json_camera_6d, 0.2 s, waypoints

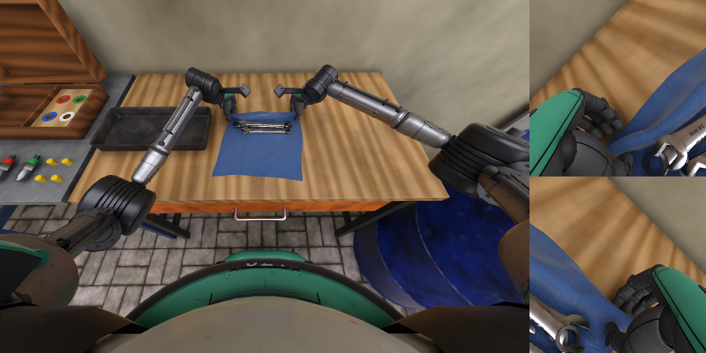R 114 -226 659, 0 49 87, -12 -87 49, 20, tips 16 37 120, 20 71 124, 4 74 124, -12 78 121, -28 80 109. L -126 -226 659, 0 49 87, -12 87 -49, 30, tips 16 -30 122, 21 -74 125, 4 -76 124, -12 -77 122, -28 -79 109. Base. Head 0 54. Camera 1284, 0 -48 -88
{"right": {"position": [0.114, -0.226, 0.659], "rotation": [-0.993, 0.104, -0.056, -0.118, -0.866, 0.486], "gripper": 0.020, "thumb": [0.016, 0.037, 0.120], "index": [0.020, 0.071, 0.124], "middle": [0.004, 0.074, 0.124], "ring": [-0.012, 0.078, 0.121], "little": [-0.028, 0.080, 0.109]}, "left": {"position": [-0.126, -0.226, 0.659], "rotation": [0.992, 0.108, -0.061, -0.124, 0.866, -0.485], "gripper": 0.030, "thumb": [0.016, -0.030, 0.122], "index": [0.021, -0.074, 0.125], "middle": [0.004, -0.076, 0.124], "ring": [-0.012, -0.077, 0.122], "little": [-0.028, -0.079, 0.109]}, "base": [0.000, 0.000, 0.000], "head": [-0.001, 0.951]}

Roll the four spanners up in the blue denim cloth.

{"right": {"position": [0.115, -0.221, 0.659], "rotation": [-0.993, 0.105, -0.054, -0.118, -0.863, 0.491], "gripper": 0.041, "thumb": [0.015, 0.019, 0.124], "index": [0.021, 0.077, 0.125], "middle": [0.004, 0.078, 0.125], "ring": [-0.013, 0.080, 0.121], "little": [-0.028, 0.081, 0.109]}, "left": {"position": [-0.127, -0.222, 0.659], "rotation": [0.992, 0.109, -0.060, -0.124, 0.862, -0.491], "gripper": 0.045, "thumb": [0.015, -0.017, 0.124], "index": [0.021, -0.079, 0.126], "middle": [0.004, -0.079, 0.125], "ring": [-0.012, -0.079, 0.122], "little": [-0.028, -0.081, 0.109]}, "base": [0.000, 0.000, 0.000], "head": [-0.001, 0.950]}
